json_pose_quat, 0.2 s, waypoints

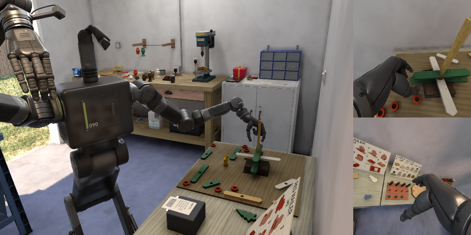R 438 -261 603, 0 0 -100, 100 0 0, 96, tips 15 -12 123, 21 106 124, 4 106 125, -13 107 122, -28 104 102. L 276 744 130, 37 -35 -86, -69 -72 0, 30, tips 15 -16 124, 15 -77 125, 6 -43 74, -10 -41 65, -21 -39 59. Base. Camera 1117 -381 739, -77 55 -33, 60 80 -4
{"right": {"position": [0.438, -0.261, 0.603], "rotation": [0.001, -0.707, -0.708, 0.001], "gripper": 0.096, "thumb": [0.015, -0.012, 0.123], "index": [0.021, 0.106, 0.124], "middle": [0.004, 0.106, 0.125], "ring": [-0.013, 0.107, 0.122], "little": [-0.028, 0.104, 0.102]}, "left": {"position": [0.276, 0.744, 0.130], "rotation": [0.099, 0.895, -0.361, 0.245], "gripper": 0.030, "thumb": [0.015, -0.016, 0.124], "index": [0.015, -0.077, 0.125], "middle": [0.006, -0.043, 0.074], "ring": [-0.010, -0.041, 0.065], "little": [-0.021, -0.039, 0.059]}, "base": [0.000, 0.000, 0.000]}

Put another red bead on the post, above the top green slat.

{"left": {"position": [0.236, 0.769, 0.111], "rotation": [0.080, 0.920, -0.293, 0.247], "thumb": [0.015, -0.015, 0.124], "index": [0.015, -0.078, 0.125], "middle": [0.006, -0.044, 0.074]}}
